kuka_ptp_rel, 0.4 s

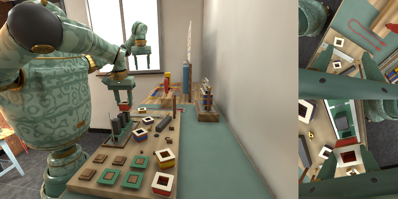R joints 118 15 -104 108 129 -81 22, 402 13 150, -1 14 -99, -100 0 1, 47. L joints 124 60 -89 112 161 -135 37, 420 291 285, 1 0 -100, 93 37 0, 60. Torso joints 296. Base. Camera 665 -562 348, -24 93 -29, 97 23 -7

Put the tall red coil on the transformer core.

R: PTP_REL {A1 -4.66, A2 -0.64, A3 -2.44, A4 0.24, A5 -6.90, A6 3.14, A7 0.52}
R: GRIP(42.4)
